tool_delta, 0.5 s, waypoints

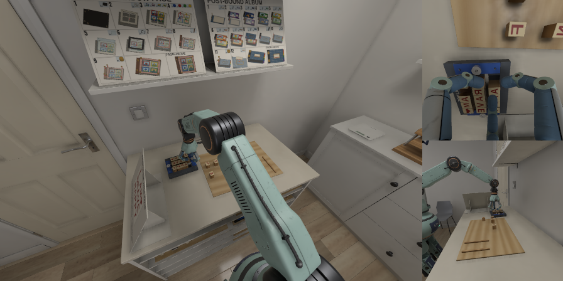R -123 650 577, -1 100 -1, -15 -1 -99, 33, tips 0 -24 132, 21 12 133, -21 12 133. Base. Camera 722, 0 65 76, 100 0 0

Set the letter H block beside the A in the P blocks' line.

R635467507502500503500t500500500i499499500m501499500 B500500500
